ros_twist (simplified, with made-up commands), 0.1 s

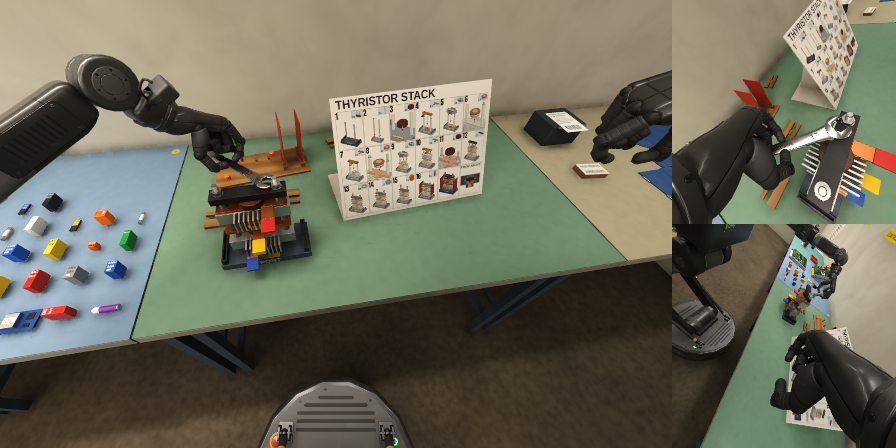R 407 -402 317, 0 0 -100, 0 100 0, 17, tips 17 25 107, 17 69 108, 6 44 75, -10 40 66, -21 39 59. L 534 214 206, -21 -25 -95, -87 48 6, 5, tips 17 -33 106, 18 -60 108, 7 -45 63, -10 -43 56, -22 -42 51. Base. Head 0 48. Camera 105 0 563, 62 0 -79, 0 -100 0

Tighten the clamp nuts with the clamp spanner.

right_twist: {linear: {x: 0.000, y: 0.004, z: 0.001}, angular: {x: 0.00, y: 0.00, z: 0.00}}
right_gripper: {position: 0.017}
right_thumb: {thumb_x: 0.000, thumb_y: 0.000, thumb_z: 0.000}
right_index: {index_x: 0.000, index_y: 0.000, index_z: 0.000}
right_middle: {middle_x: 0.000, middle_y: 0.000, middle_z: 0.000}
right_ring: {ring_x: 0.000, ring_y: 0.000, ring_z: 0.000}
right_little: {little_x: 0.000, little_y: 0.000, little_z: 0.000}
left_twist: {linear: {x: -0.012, y: -0.002, z: 0.001}, angular: {x: 0.00, y: 0.00, z: 0.09}}
left_gripper: {position: 0.000}
left_thumb: {thumb_x: 0.000, thumb_y: 0.000, thumb_z: 0.000}
left_index: {index_x: 0.000, index_y: 0.000, index_z: 0.000}
left_middle: {middle_x: 0.000, middle_y: 0.000, middle_z: 0.000}
left_ring: {ring_x: 0.000, ring_y: 0.000, ring_z: 0.000}
left_little: {little_x: 0.000, little_y: 0.000, little_z: 0.000}
cmd_vel: {linear: {x: 0.000, y: 0.000}, angular: {z: 0.00}}
head: {pan: 0.00, tilt: 0.00}
